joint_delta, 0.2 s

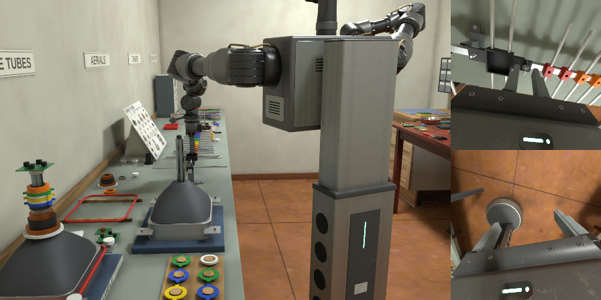R joints 136 52 -128 132 -73 20 157, 397 -357 313, 0 -1 -100, 11 -99 1, 110. L joints 92 18 -119 57 -66 16 23, 648 263 114, 0 1 -100, 94 -34 0, 26. Torso joints 756. Base. Camera -1027 755 516, 91 -35 -23, -36 -93 -2

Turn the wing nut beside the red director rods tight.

R500499500499500500500500 L486497497488510497496500
